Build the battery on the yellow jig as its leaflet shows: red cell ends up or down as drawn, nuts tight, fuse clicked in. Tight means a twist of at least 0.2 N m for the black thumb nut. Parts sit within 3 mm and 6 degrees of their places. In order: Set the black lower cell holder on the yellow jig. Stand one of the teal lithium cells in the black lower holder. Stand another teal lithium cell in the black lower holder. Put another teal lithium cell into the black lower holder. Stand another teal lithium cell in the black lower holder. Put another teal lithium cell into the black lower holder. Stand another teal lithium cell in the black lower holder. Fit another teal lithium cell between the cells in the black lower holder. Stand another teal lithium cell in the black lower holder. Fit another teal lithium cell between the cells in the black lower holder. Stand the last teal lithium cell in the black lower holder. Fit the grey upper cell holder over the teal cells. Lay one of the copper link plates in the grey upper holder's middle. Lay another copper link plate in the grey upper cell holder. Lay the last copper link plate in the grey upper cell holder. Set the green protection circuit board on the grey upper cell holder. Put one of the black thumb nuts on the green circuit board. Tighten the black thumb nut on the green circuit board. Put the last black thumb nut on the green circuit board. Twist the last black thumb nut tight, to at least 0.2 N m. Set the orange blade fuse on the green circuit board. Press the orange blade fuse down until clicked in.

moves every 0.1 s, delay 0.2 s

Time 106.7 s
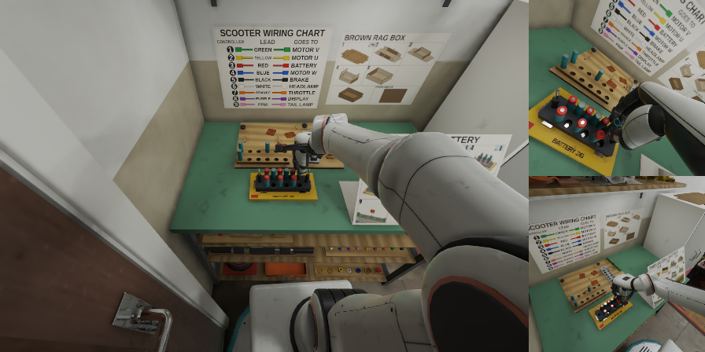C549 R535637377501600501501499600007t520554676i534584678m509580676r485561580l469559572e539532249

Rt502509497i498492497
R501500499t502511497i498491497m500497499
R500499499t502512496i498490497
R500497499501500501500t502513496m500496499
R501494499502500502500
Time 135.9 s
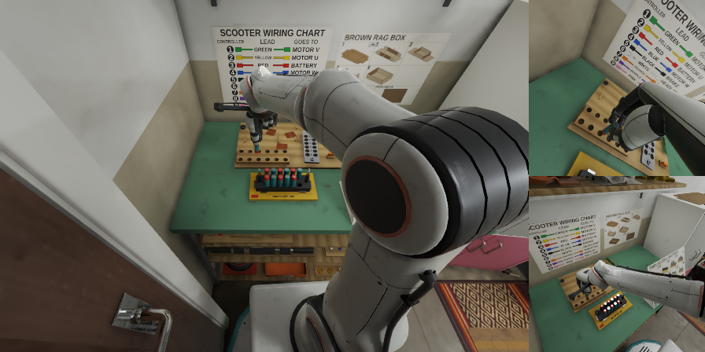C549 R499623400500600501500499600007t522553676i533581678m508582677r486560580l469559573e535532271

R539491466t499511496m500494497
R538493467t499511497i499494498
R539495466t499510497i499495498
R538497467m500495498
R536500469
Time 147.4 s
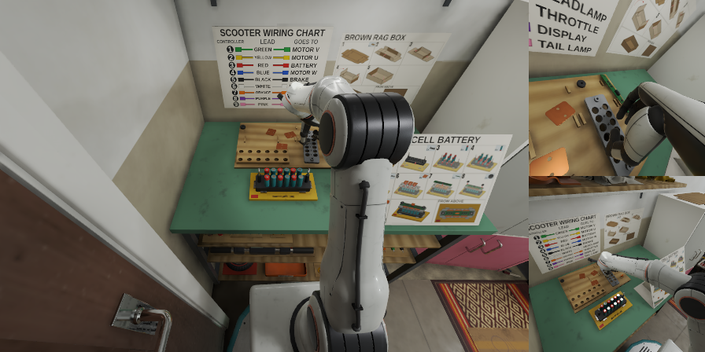C549 R555647428500600505585497552012t524543655i525591656m509562605r486557594l470556584e536545307

R500498498
hold
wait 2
R500502499
R500505499
R500508499
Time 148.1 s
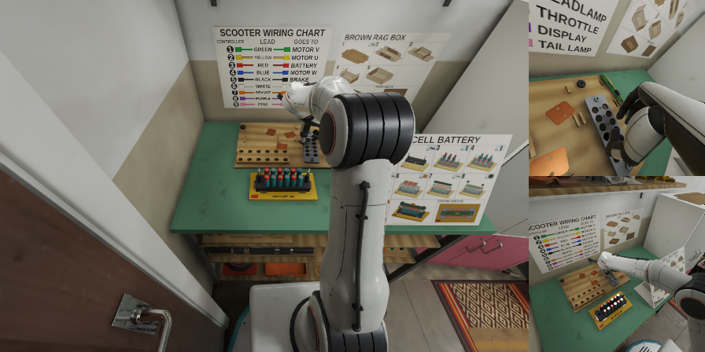C549 R555647428500600505585497552012t524543655i525591656m509562605r486557594l470556584e536545307

R500510499
R500511498501500499500
R500510499
R499508499
R500506500
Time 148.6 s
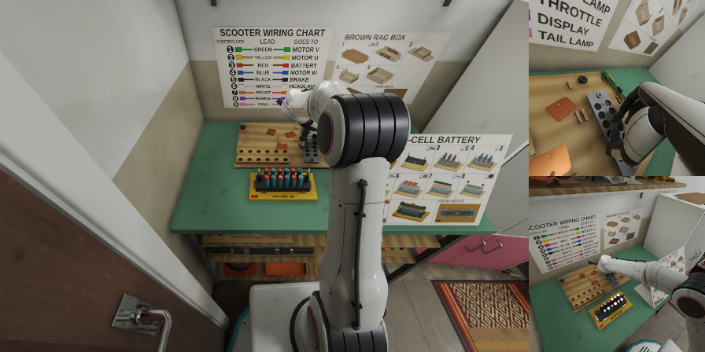C549 R555653428501600505585496552012t524543655i525591656m509562605r486557594l470556584e535546309

R500504500
R501503499t500499500
hold
Ri500500501
hold
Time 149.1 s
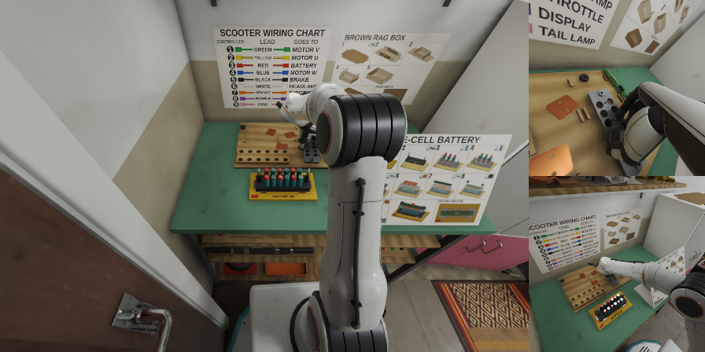C549 R555654428501600506585496552011t524544654i525590656m509562605r486557594l470556584e535546310

hold
R500503499t500504501i500495500
hold
Ri500495500
Rt500498500i500499500
Rt501501499i501497498m500500499r500500498l500500499
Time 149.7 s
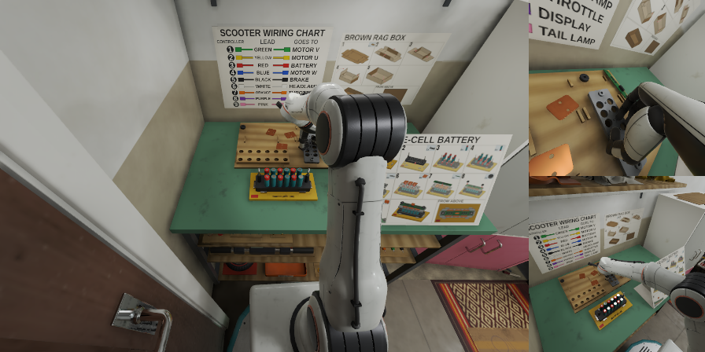C549 R555654428501600506585496552007t524546654i525587657m509561605r486557594l470556584e535547310

Rt501505498i501494497m500500496r500500496l501500496
Rt501507497i501492496m500500495r500500496
Rt501507498m500500495r500500496l501501496
R500501499t502508498i502491497m500500495r500500496l501501496
R500499498m500500496r500500496
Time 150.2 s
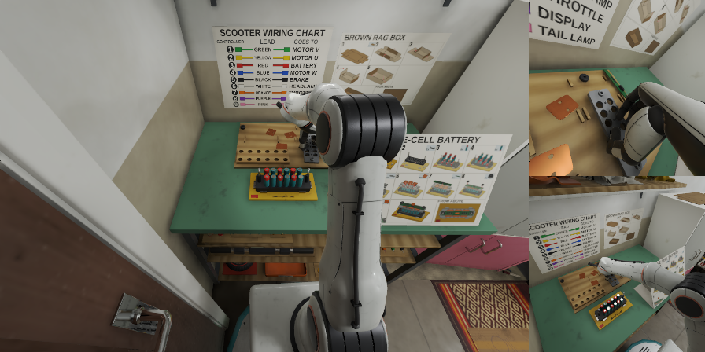C549 R555655428501600506585496552006t524546653i525586656m509561601r486557590l470556581e535547310

R500496498m500500496r500501496l500501497
R500492499500499500500t501508497i501491496m500500496r499501496l500501497
R498486496500497500500m500500496r499501496l500501497
R495482490500493500500t501505498i501494497m500501496r499501497l500501497
R490480482500486500500t500503499i501496498m500501497r500502497
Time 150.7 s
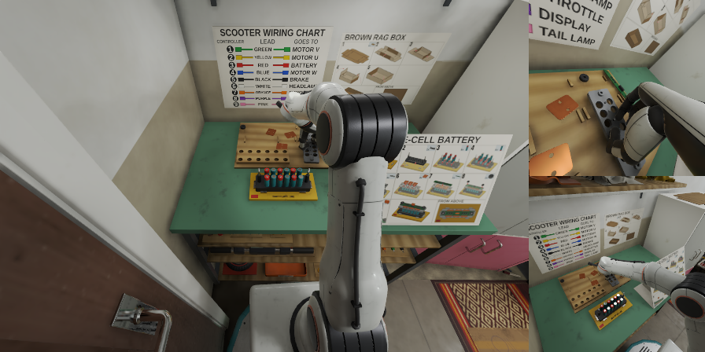C549 R555653428501600505585496553006t525546655i525586657m509562594r486557583l470558575e535545308

R485479474499478500500t500504498m500502498l500501498
R481477469499473499500t500505498i501495497r500502499l500501499
R480477466499472499500t501506497i501494496m500501499r499502499
R480479466499472500500t501507497i501493496r499502499
R481480468499473501500i501492496
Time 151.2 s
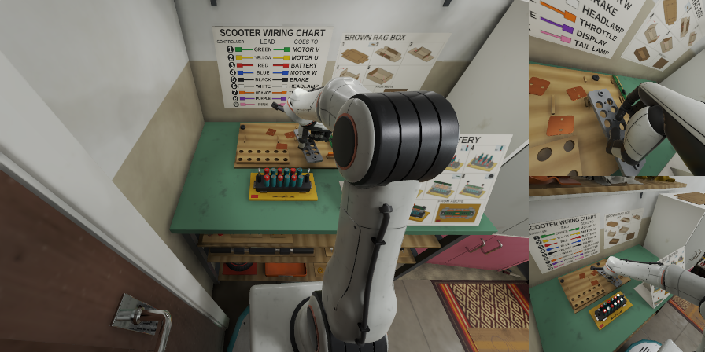C549 R547642416501600505560495580007t525546655i525586657m509564590r486560580l469559572e537535287

R482481470499475501500t500508496
R483482472499476500500
R484484474498478500500
R484486474498478501500
R484489474498478501500
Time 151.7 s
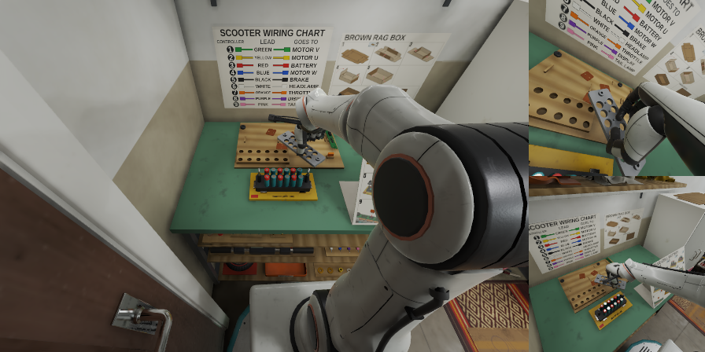C549 R537632400502600504517496598007t525546654i525586657m509564589r485561579l469560572e539531266

R485491474498478501500
R484495474498478502500
R483497473499477502500
R482499472499476501500
R482500472498476501500
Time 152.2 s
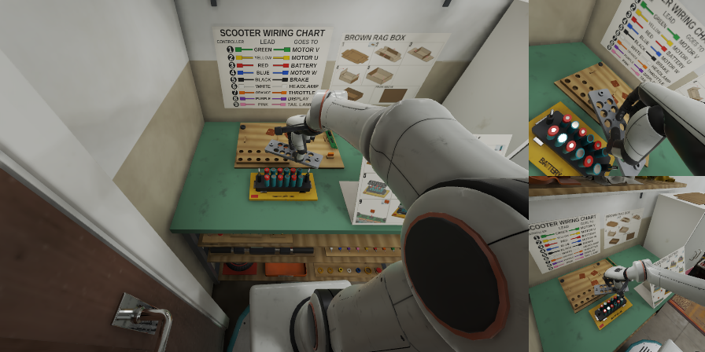C549 R528628386501600503476498597007t525546654i525586657m509564589r485561579l469560572e539531254

R485501476498479502500
R490502484498486502500
R495503491498492501500
R498502497499497501500
hold
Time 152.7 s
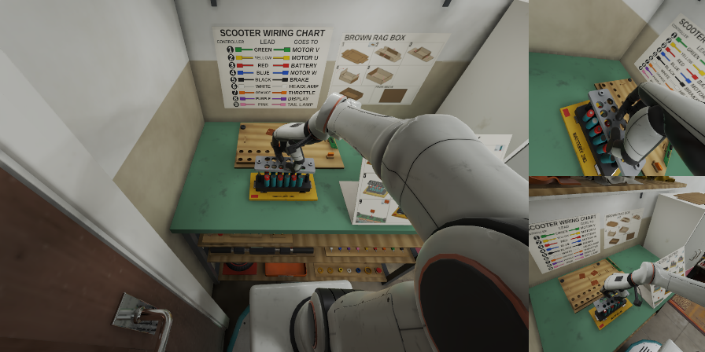C549 R520629374501600502444499583007t525546654i525586657m509564589r485561579l469560572e539532251

R501499500
R501499500499500501500
hold
hold
R500499499
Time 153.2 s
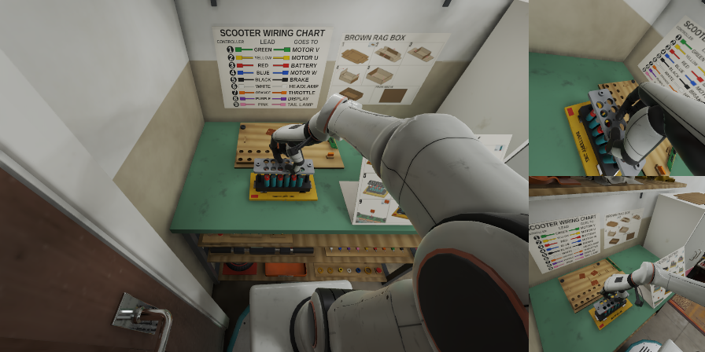C549 R520629374500600501443499582007t525546654i525586657m509564589r485561579l469560572e538531252

hold
R501501500
R502503500
R502504501500499499500
R502505501
R501504500
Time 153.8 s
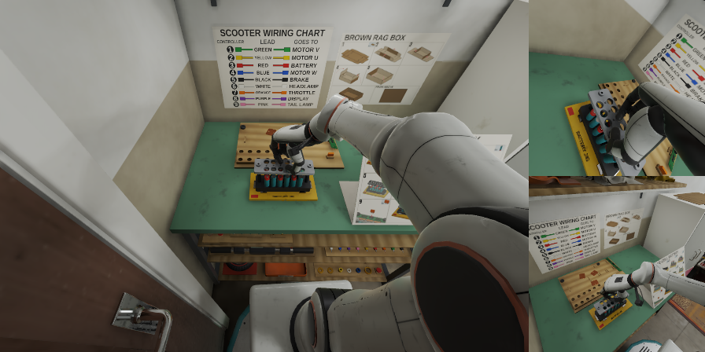C549 R521631374500600500442500582007t525546654i525586657m509564589r485561579l469560572e538531253

R501503499
R501501500501500500500
hold
hold
R500501499
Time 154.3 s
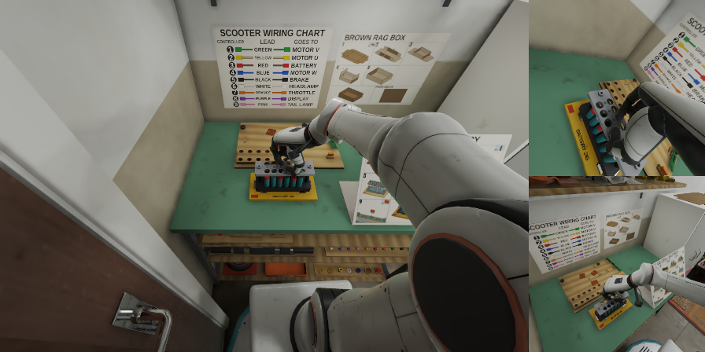C549 R521632375501600501442500582007t525546654i525586657m509564589r485561579l469560572e539531253

R501505500
R501509500500500501500
R501510500
R501510500501500501500
R501508500
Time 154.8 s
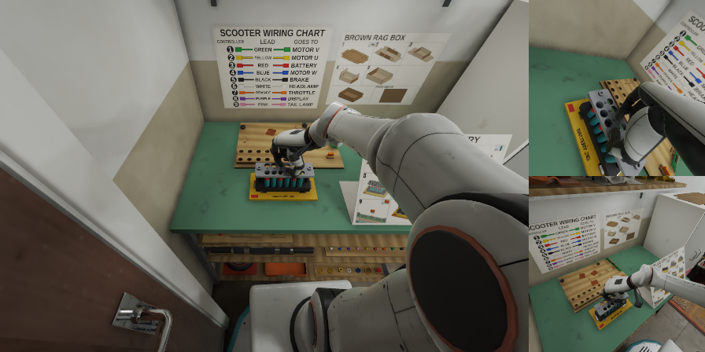C549 R521636375500600501442499582007t525546654i525586657m509564589r485561579l469560572e539531255

R501505500
R500502500
hold
R501500499
hold
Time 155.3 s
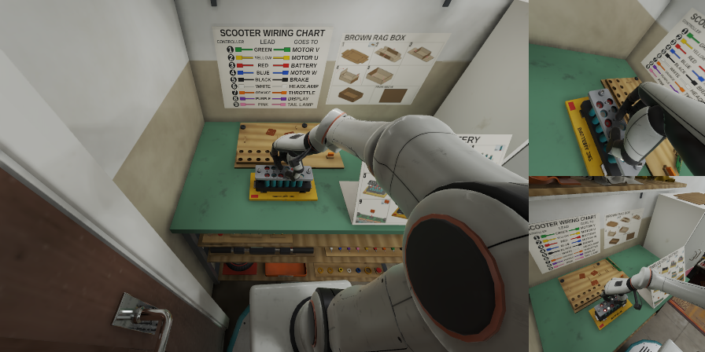C549 R521639375500600502442498581007t525546654i525586657m509564589r485561579l469560572e539531256

hold
R500500500t500506498i501493497
Rt500502499i500498499
Rt500499500i500501500
Ri500502500
Rt500498500i500503500
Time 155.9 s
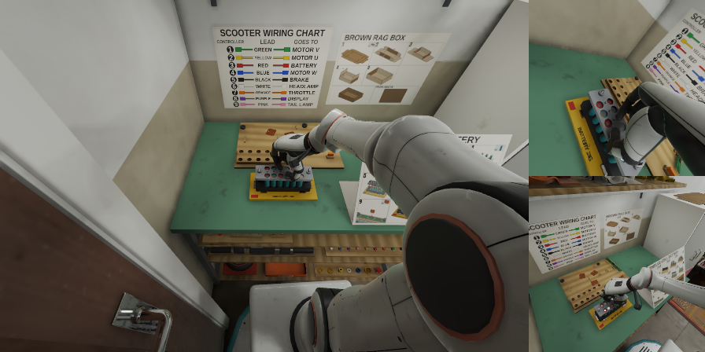C549 R521639375500600502442498581008t525546654i525586657m509564589r485561579l469560572e539531256

Rt500497500i499503500
Ri499503500
hold
R501498499i500502500
R501494499m500499503r500499502l500499502
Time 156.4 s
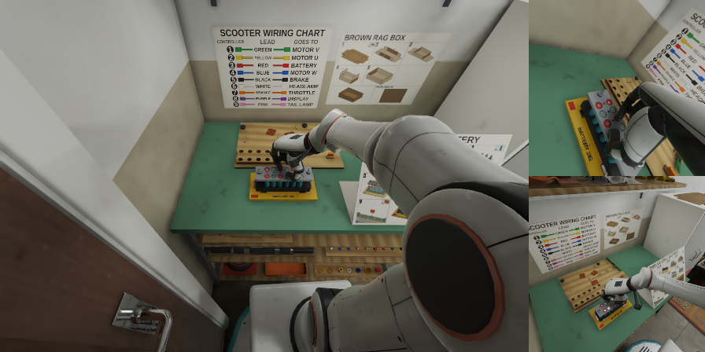C549 R521639375499600502442498582013t524543654i525590656m509564589r485561579l469560572e539531256

R500489500m500498507r501498506l500498505
R500481500m500499508r501498505l500498504
R500476500m500500509r501498509l501498507
R501478500m500500508r499499507l501500504
R500486500m500499506r499499506l500501504
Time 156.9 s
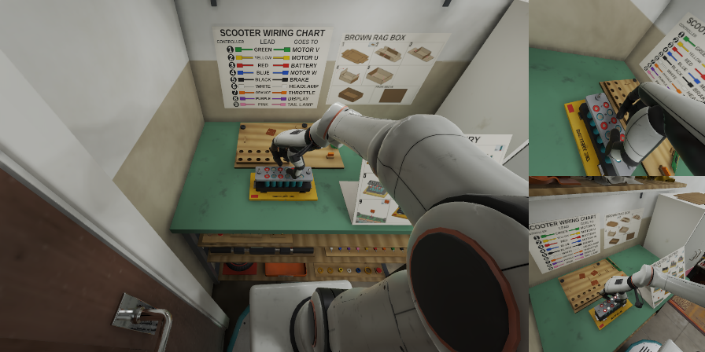C549 R521631375500600502442498582013t524543654i525591656m509562598r487558586l469557578e538531253

R500493500m500500503l500500502
Ri500499500m500500502r500500502
R501499499l501499501
Rr500500501l501499501
R501500501t500497500i500503500l501499501
R501502507500501500500t499492500i499508500l501499502
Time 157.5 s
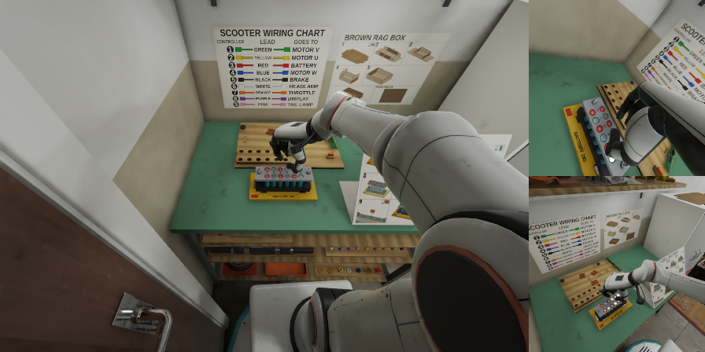C549 R521628375500600502442498582012t524543654i525591656m509562605r486557593l469557583e538531251

R502504516
R504508528500502500500
R506512538500504500500
R506513544500504500500
R506513548501504500500
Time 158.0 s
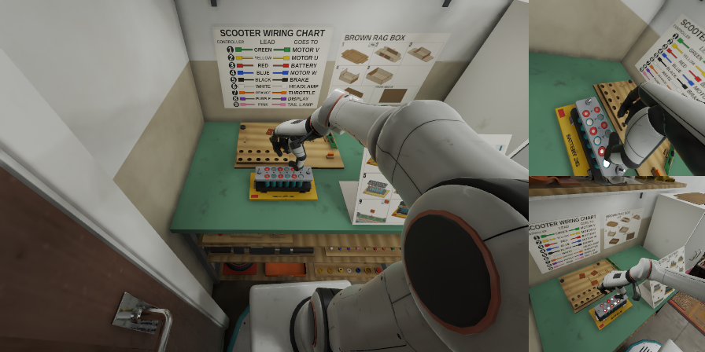C549 R522630384500600501444499583024t524535654i524598657m509562605r486557594l470555584e539531264

R506514549502505500500
R506514549502505500500
R506513548502504500500
R506513548502504500500
R507513548502505500500
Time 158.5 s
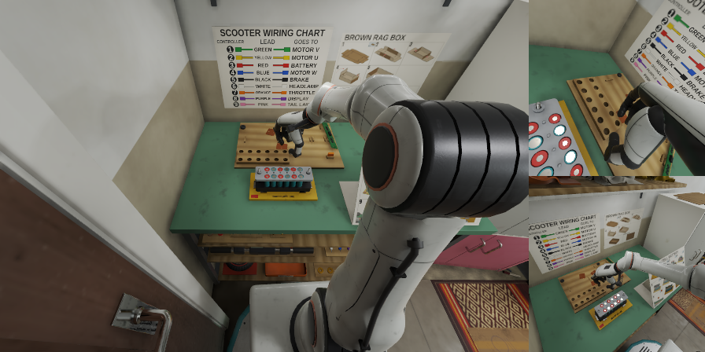C549 R526638410500600500451500587024t523535654i524599657m509562605r486557594l470555584e541536290

R506513548502505500500
R506513549502505500500
R506513548503504500500
R506513544503504500500
R505512539502504499500
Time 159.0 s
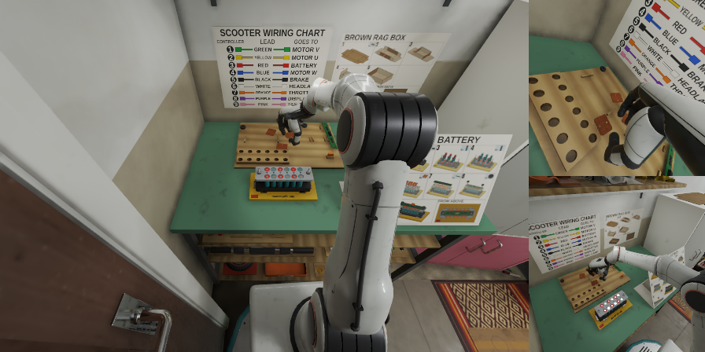C549 R529646436500600500458500591024t523535654i524599657m509562605r486557594l470555584e542549313

R503510527
R501506515503501500500
R501501506503501500500
hold
hold
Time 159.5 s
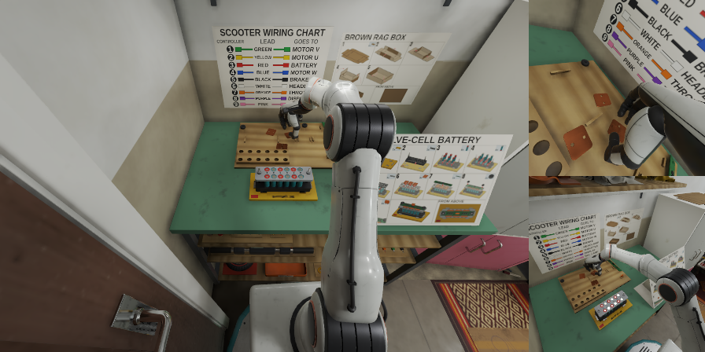C549 R531652451500600501462499592024t523535654i524599657m509562605r486557594l470555584e543557323

hold
R501502499
R502504500500501500500
R504507500500503500500
R504508500501503500500
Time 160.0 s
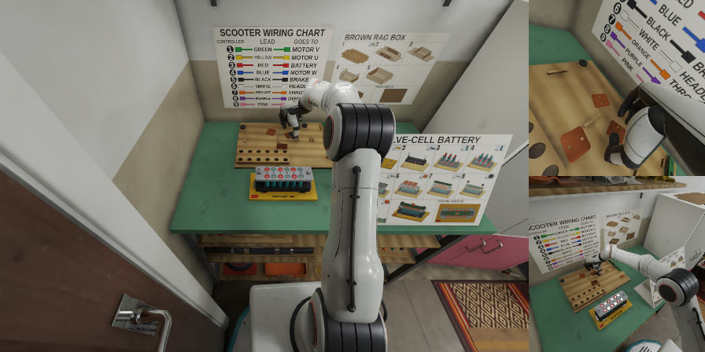C549 R532653451500600502462498593024t523535654i524599657m509562605r486557594l470555584e543558323

R504509500501502500500
R503507500500502500500
R501505500
R500502499
hold
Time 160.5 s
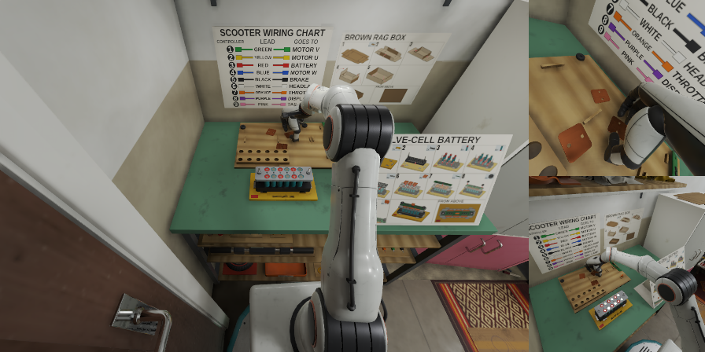C549 R533657452500600502467498594024t523535654i524598656m509562605r486557594l470555584e543558324

R500501499
Ri499501500
Ri499501501
Rt501506501i500498501
Ri501496501
Ri500495500
Ri501495500
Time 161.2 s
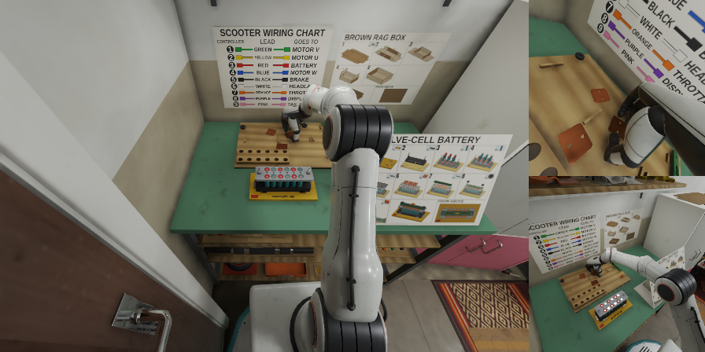C549 R533657452500600502467498594021t524538655i524597656m509562605r486557594l470555584e543558324

Rt499500499i500497499
Rt500506497i501492497m500500496r500501496l500501497
Rt501512494i502487494r500500496l501500496
Rt501514494i502486494m500500495r500500496l501501496
Rt501515494i502485494m500500495r500500496l501501496
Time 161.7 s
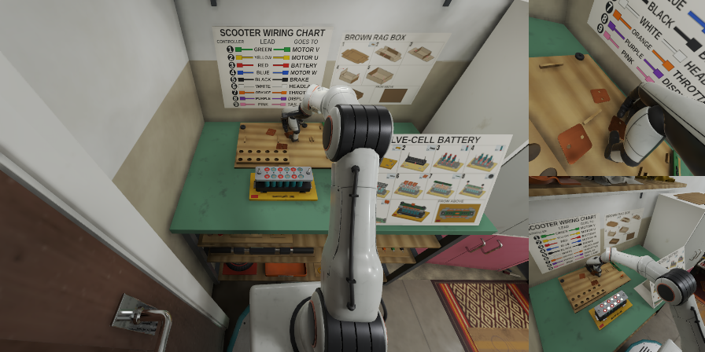C549 R533657452500600502467498594019t524538655i524595656m509562603r486558591l470556583e543558324

R501500498r500500496
R501498498m500500496r500501496l500501497
R500495499m500500496r500501496l500501497
R500491499
R500487498500499500500m500500496r500501496l500501497
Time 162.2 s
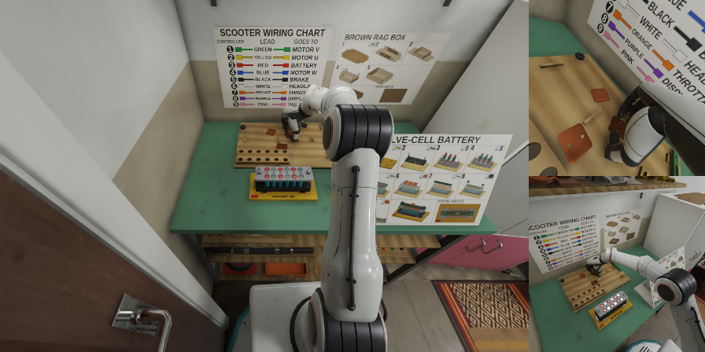C549 R533657452500600502467498594019t524538655i524595656m509562596r486558585l470558577e543558323

R500485495500498500500
R498484487500494500500m500501497r499501497l500501498
R496483476500490500500
R495483463500485500500m500502498r499502499
R493485453500480500500
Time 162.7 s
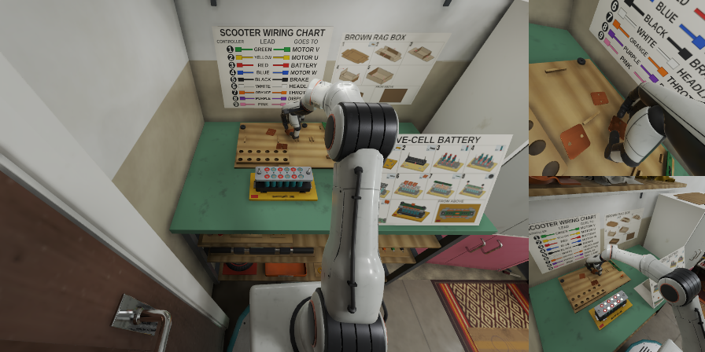C549 R532651448500600502461498592019t524538655i524595656m509563590r486559580l469559573e543553318

R492487450499478500500
R492487449498477500500
R493487448498477501500
R493488448498478501500
R492488448497478500500
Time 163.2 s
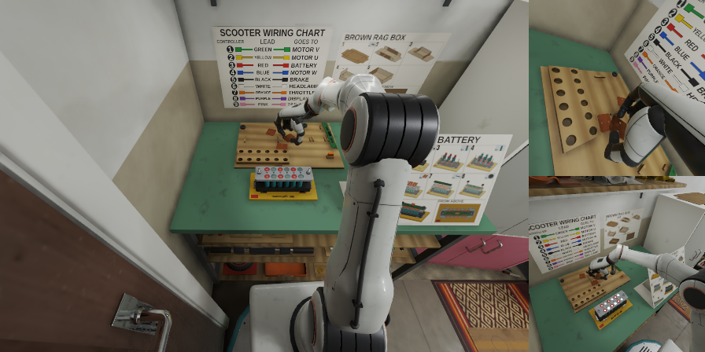C549 R528643424501600504430498571020t524538655i524595656m509564589r485560580l469559573e544542303

R492488449497478500500
R492488449497478500500
R492489448497477500500
R492491448497477500500
R493494449497478500500
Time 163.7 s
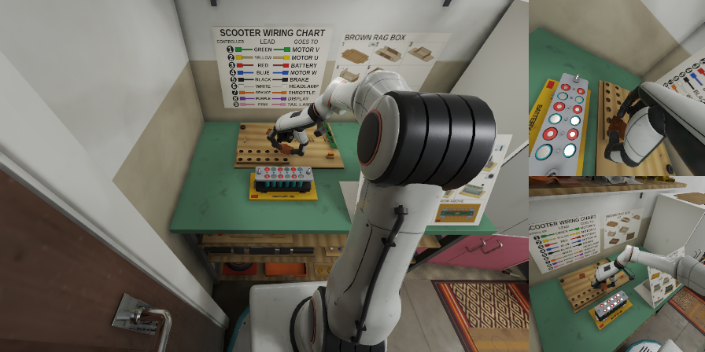C549 R524637396501600504407499537020t524538655i524595656m509564589r485560580l469559573e543536289

R494497455497480500500
R495500464497484500500
R497502477497490500500
R498503488497495500500
hold
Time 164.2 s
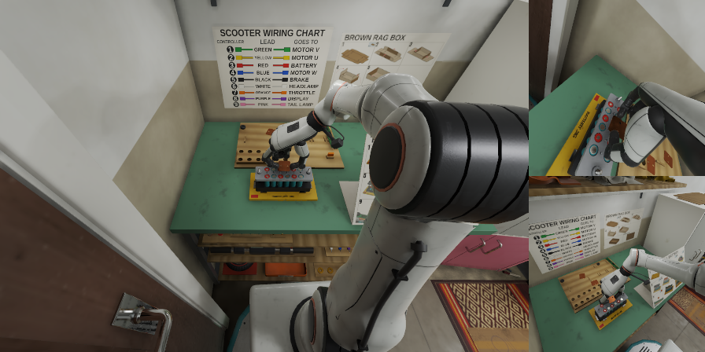C549 R520635374500600503400500503020t524538655i524595656m509564589r485560580l469559573e541533280

hold
hold
R501501499
R502502499500499501500
R502503499500498501500
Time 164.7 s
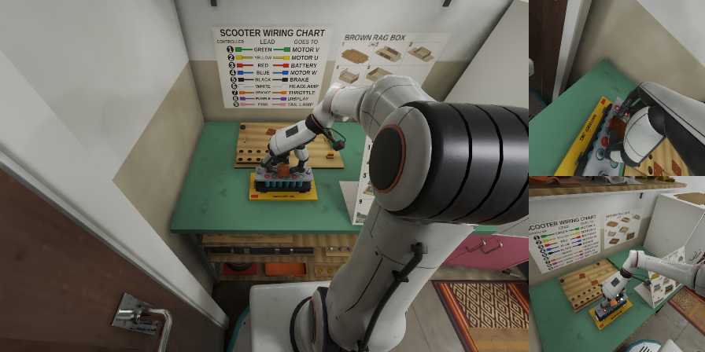C549 R520636372500600501400500501020t524538655i524595656m509564589r485560580l469559573e541534281

R502504499
R501504499
R501503499
R500502500
R500501500t501506500i501495500r500501499l500500499
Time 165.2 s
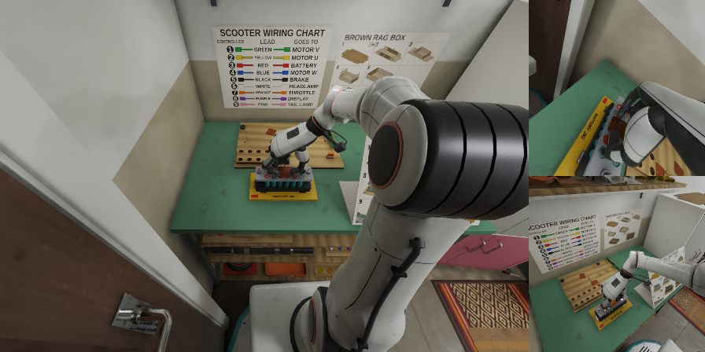C549 R520638372500600501400500499005t525548651i526585652m509564589r485560580l469559573e542534282

Rt499491505i499504506m500498517r500497514l501496512
Rt499494505i499503506
Rt499499504i499500504r500498511
hold
R500500500t500505502i500496501
